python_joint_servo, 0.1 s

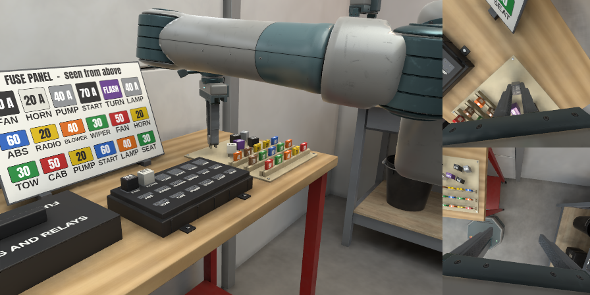R joints -4 119 24 116 -56 93 -145, 412 -441 1155, 0 0 -100, 0 -100 0, 128. L joints 95 14 -97 83 -84 85 -53, 650 9 913, -1 -1 -100, 85 -52 0, 21. Torso joints 650. Base. Camera -34 766 1212, 62 -72 -31, -76 -65 1
right.servo_j([-0.076, 2.078, 0.426, 2.031, -0.972, 1.616, -2.537])
right.gripper.move(0.128)
left.servo_j([1.664, 0.246, -1.694, 1.445, -1.464, 1.477, -0.930])
left.gripper.move(0.021)
torso.move(0.650)
base.move(0.000, 0.000, 0.000)

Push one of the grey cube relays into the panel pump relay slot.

right.servo_j([-0.076, 2.078, 0.425, 2.035, -0.974, 1.612, -2.534])
left.servo_j([1.710, 0.363, -1.692, 1.576, -1.435, 1.493, -0.918])
left.gripper.move(0.000)
torso.move(0.651)
